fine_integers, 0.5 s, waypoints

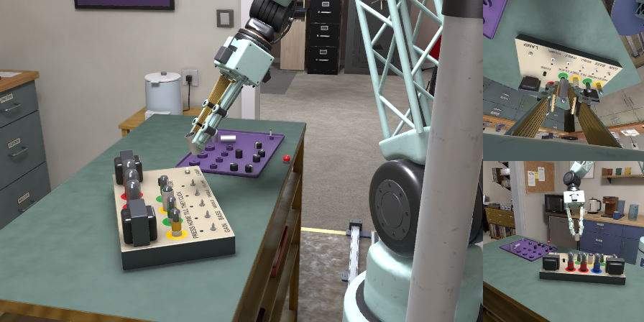R 605 -220 191, 29 50 -81, -82 57 5, 25. Base. Camera -98 750 595, 48 -80 -37, -86 -52 -1
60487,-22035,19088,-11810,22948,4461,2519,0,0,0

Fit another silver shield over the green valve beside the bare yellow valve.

55753,-7730,15917,-11493,19358,5945,0,2,-7,-1
